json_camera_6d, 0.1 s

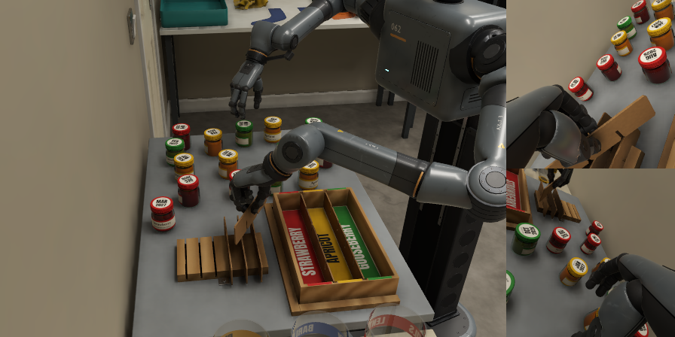R -14 -175 1480, 0 85 53, -60 42 -68, 63, tips 16 7 123, 27 86 124, 6 87 124, -13 40 67. L -4 87 1128, -4 84 54, 91 25 -32, 0, tips 17 -41 123, 24 -54 125, 6 -54 124, -13 -42 57. Camera 793, 0 -85 -53
{"right": {"position": [-0.014, -0.175, 1.480], "rotation": [0.797, 0.321, -0.513, -0.605, 0.420, -0.677], "gripper": 0.063, "thumb": [0.016, 0.007, 0.123], "index": [0.027, 0.086, 0.124], "middle": [0.006, 0.087, 0.124], "ring": [-0.013, 0.040, 0.067]}, "left": {"position": [-0.004, 0.087, 1.128], "rotation": [0.404, -0.477, 0.780, 0.914, 0.246, -0.323], "gripper": 0.000, "thumb": [0.017, -0.041, 0.123], "index": [0.024, -0.054, 0.125], "middle": [0.006, -0.054, 0.124], "ring": [-0.013, -0.042, 0.057]}}

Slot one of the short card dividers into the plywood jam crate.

{"right": {"position": [-0.014, -0.175, 1.480], "rotation": [0.795, 0.320, -0.514, -0.606, 0.419, -0.676], "gripper": 0.063, "thumb": [0.017, 0.007, 0.123], "index": [0.028, 0.087, 0.124], "middle": [0.006, 0.087, 0.124], "ring": [-0.013, 0.040, 0.067]}, "left": {"position": [0.022, 0.081, 1.140], "rotation": [0.541, -0.442, 0.715, 0.840, 0.326, -0.434], "gripper": 0.000, "thumb": [0.021, -0.065, 0.112], "index": [0.023, -0.041, 0.119], "middle": [0.006, -0.043, 0.118], "ring": [-0.013, -0.042, 0.057]}}
